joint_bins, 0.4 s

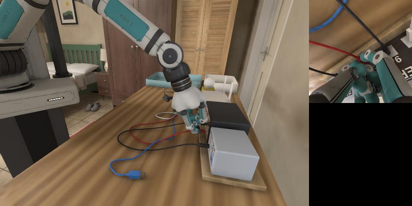R joints -45 41 85 -3 29 7, 571 499 888, 31 27 -91, 70 59 41, 25, tips 0 32 89, 13 -4 147, -3 -12 124, 9 -14 107, -7 -2 144. Torso joints 620. Base. Camera 833 140 1162, -75 52 -40, 57 82 1

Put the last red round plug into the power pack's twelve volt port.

128 128 126 128 129 128 51 128 128 128 128 128 128 128 128 128 128 128 128 128 128 128 128 128 128 128
